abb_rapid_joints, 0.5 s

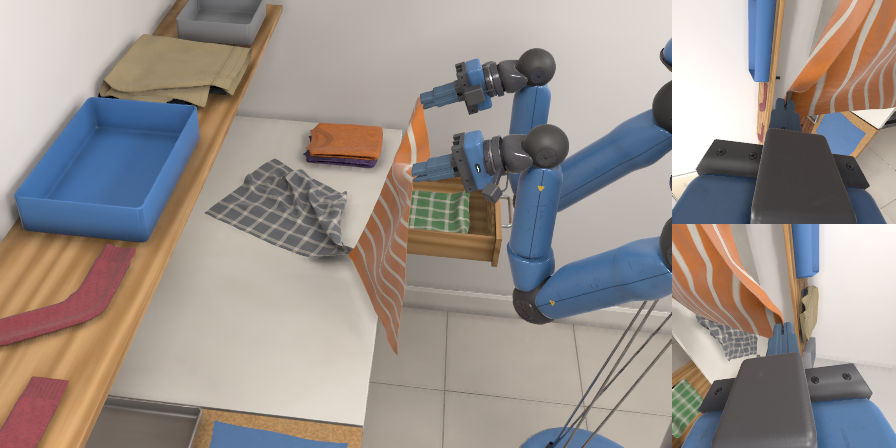R joints 1 35 143 13 -109 -90, 570 -174 1265, 91 20 -37, 36 8 93, 2. L joints -30 35 143 -34 -110 -88, 534 86 1265, 93 7 -37, -37 -3 -93, 2. Torso joints 646. Base. Camera 368 1289 2083, 20 -76 -62, -96 -27 2
T_ROB_R: MoveAbsJ [0.7,34.6,142.8,13.0,-109.3,-90.5], vmax, fine, tool0;
T_ROB_R: g_MoveTo 1.9;
T_ROB_L: MoveAbsJ [-30.4,34.7,142.9,-34.1,-109.9,-88.4], vmax, fine, tool0;
T_ROB_L: g_MoveTo 2.0;
Set_torso [646.3];
Set_base [0.0,0.0,0.0];

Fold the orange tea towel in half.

T_ROB_R: MoveAbsJ [-0.4,30.9,142.8,11.6,-106.6,-91.3], vmax, fine, tool0;
T_ROB_R: g_MoveTo 0.0;
T_ROB_L: MoveAbsJ [-28.5,31.0,143.7,-31.7,-108.9,-86.8], vmax, fine, tool0;
T_ROB_L: g_MoveTo 0.0;
Set_base [0.0,0.2,0.0];
